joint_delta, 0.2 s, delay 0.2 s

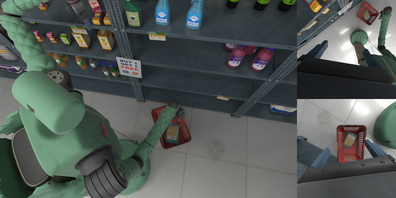R joints 5 -6 -23 84 -19 -98 115, 607 -30 623, -2 -29 -96, -100 6 0, 110. L joints 73 98 -32 138 -56 114 -131, 350 471 1446, 0 0 -100, 0 -100 0, 110. Torso joints 839. Camera 252 -370 2177, 16 37 -92, 83 -55 -8

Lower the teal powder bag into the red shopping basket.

R496497511499507502522501 L500500500500500500500500
